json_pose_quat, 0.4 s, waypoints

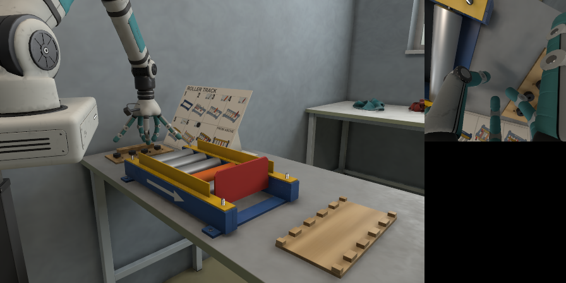R 304 492 100, -1 -1 -100, 13 99 -1, 38, tips 0 -27 146, 111 -36 131, 16 22 147, -16 22 147, -111 -36 131. Base. Camera 251 -632 378, 25 94 -26, 97 -26 -2
{"arm": {"position": [0.304, 0.492, 0.100], "rotation": [0.003, -0.065, -0.998, 0.004], "gripper": 0.038, "thumb": [0.000, -0.027, 0.146], "index": [0.111, -0.036, 0.131], "middle": [0.016, 0.022, 0.147], "ring": [-0.016, 0.022, 0.147], "little": [-0.111, -0.036, 0.131]}, "base": [0.000, 0.000, 0.000]}

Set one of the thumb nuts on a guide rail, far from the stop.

{"arm": {"position": [0.290, 0.622, 0.059], "rotation": [0.002, 0.139, -0.990, 0.004], "index": [0.113, -0.037, 0.129], "little": [-0.113, -0.036, 0.129]}}
